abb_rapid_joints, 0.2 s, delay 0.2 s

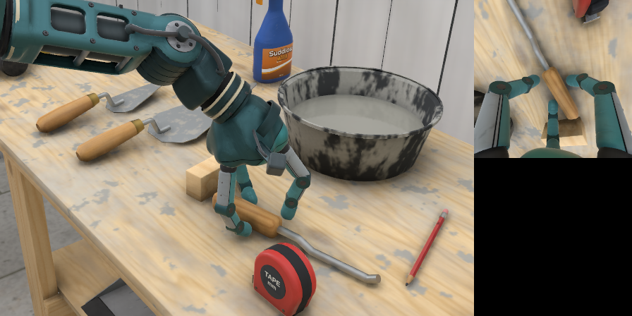R joints 13 39 34 -45 -35 -115, 632 -186 23, 16 -10 -98, -66 73 -19, 51, tips 0 -34 153, 29 17 152, -29 17 152. Torso joints 777. Camera 187 -668 488, 55 66 -51, 78 -63 2
MoveAbsJ [13.2,38.7,34.0,-45.2,-35.2,-115.4], vmax, fine, tool0;
g_MoveTo 51.3;
Set_thumb [0.0,-34.0,152.7];
Set_index [29.4,17.0,152.3];
Set_middle [-29.4,17.0,152.3];
Set_torso [777.1];

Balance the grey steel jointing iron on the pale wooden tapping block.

MoveAbsJ [13.2,39.0,33.0,-46.0,-34.6,-114.3], vmax, fine, tool0;
g_MoveTo 43.4;
Set_thumb [0.0,-28.0,152.7];
Set_index [25.4,15.0,152.3];
Set_middle [-25.4,15.0,152.3];
